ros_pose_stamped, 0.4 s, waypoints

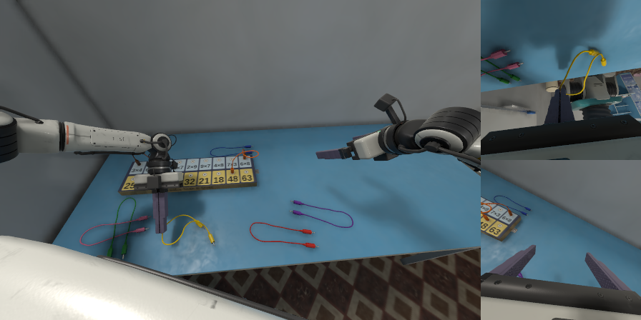R 594 -201 227, 61 24 -76, 54 -82 18, 128. L 253 292 92, -75 -26 -61, 32 -95 1, 1. Base. Head 14 48. Camera 146 19 589, 65 16 -74, 24 -97 0
right_pose: {position: {x: 0.5938, y: -0.2008, z: 0.2274}, orientation: {x: -0.889, y: -0.298, z: -0.348, w: 0.016}}
right_gripper: {position: 0.1280}
left_pose: {position: {x: 0.2528, y: 0.2920, z: 0.0916}, orientation: {x: 0.886, y: 0.144, z: -0.434, w: 0.075}}
left_gripper: {position: 0.0014}
base: {forward: 0.0000, left: 0.0000, turn_left: 0.000}
head: {pan: 0.246, tilt: 0.839}

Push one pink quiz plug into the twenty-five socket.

right_pose: {position: {x: 0.5939, y: -0.2009, z: 0.2273}, orientation: {x: -0.889, y: -0.298, z: -0.347, w: 0.016}}
left_pose: {position: {x: 0.2370, y: 0.3375, z: 0.0318}, orientation: {x: 0.887, y: 0.144, z: -0.432, w: 0.073}}
left_gripper: {position: 0.0000}
base: {forward: -0.0001, left: 0.0000, turn_left: 0.000}
